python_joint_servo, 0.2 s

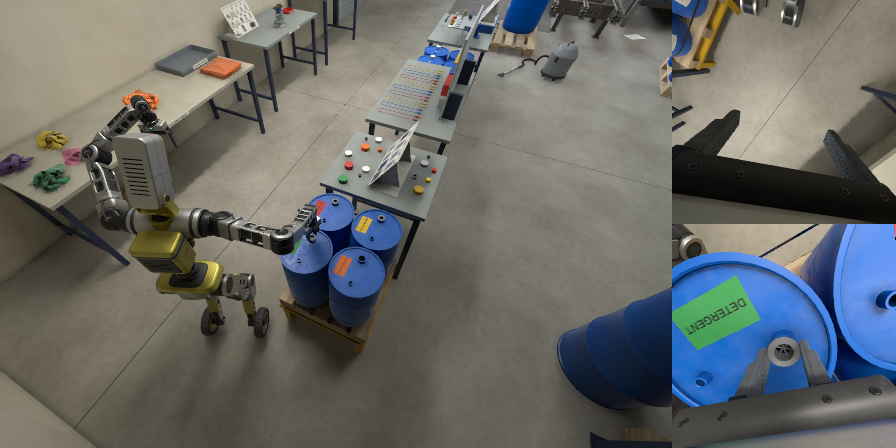R joints 65 117 -91 108 -85 64 -65, 196 -563 37, 0 0 -100, 82 -58 0, 40. L joints 122 28 -88 69 -68 115 -133, 469 168 386, 0 0 -100, 0 100 0, 110. Torso joints 415. Base. Camera -629 -716 1257, 60 2 -80, 4 -100 1
right.servo_j([1.129, 2.047, -1.583, 1.880, -1.490, 1.120, -1.142])
right.gripper.move(0.040)
left.servo_j([2.131, 0.485, -1.530, 1.209, -1.187, 2.014, -2.319])
left.gripper.move(0.110)
torso.move(0.415)
base.move(0.000, 0.000, 0.000)

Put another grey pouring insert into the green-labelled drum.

right.servo_j([1.124, 2.038, -1.596, 1.873, -1.495, 1.105, -1.141])
right.gripper.move(0.027)
left.servo_j([2.131, 0.483, -1.531, 1.208, -1.187, 2.014, -2.319])
